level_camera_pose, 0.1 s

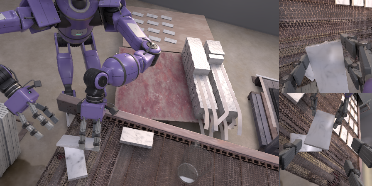R -233 747 478, 75 52 -41, -5 -56 -82, 101. L -74 792 453, 1 86 -51, -11 -51 -85, 76. Camera 942, 10 73 67, 99 -14 0
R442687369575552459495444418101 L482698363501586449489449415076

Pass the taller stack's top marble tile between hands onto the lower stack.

R443688369570556455491445417101 L476696361500584446489446416062
